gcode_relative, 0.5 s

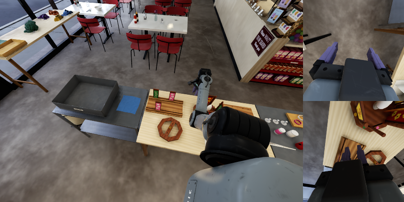R 101 -780 230, -1 0 -100, -72 69 1, 24. L 277 168 249, 18 0 -98, 0 -100 0, 94. Base. Head -66 55. Camera 190 -66 981, 24 -52 -82, -91 -41 0

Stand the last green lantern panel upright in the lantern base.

T1 G91 G1 X0.6 Y-0.8 Z0.1
M100 (base) 26.1 4.5 0.6
